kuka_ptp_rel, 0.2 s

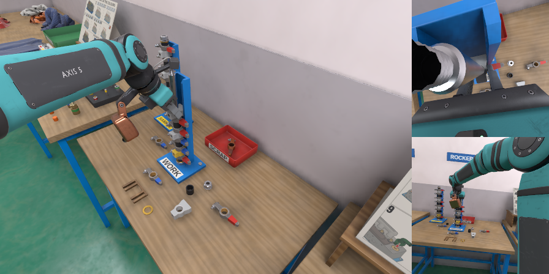R joints -42 6 97 -22 55 -134, 653 447 239, 50 5 -87, 10 -100 0, 31. Base. Camera 406 -83 633, 43 63 -65, 82 -57 0

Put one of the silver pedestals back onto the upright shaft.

PTP_REL {A1 -0.01, A2 -0.05, A3 0.12, A4 -0.14, A5 -0.31, A6 0.06}
GRIP(44.9)
